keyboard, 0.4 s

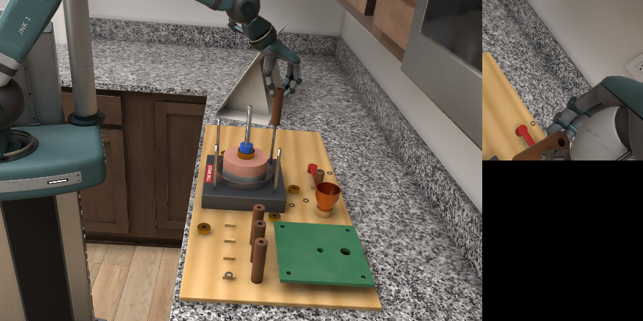R 124 385 1056, 2 100 0, 95 -2 31, 15, tips 16 30 124, 24 59 125, 6 61 125. Base. Camera 1556, 4 49 87, 100 -8 0

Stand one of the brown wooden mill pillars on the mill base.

> f39 x14
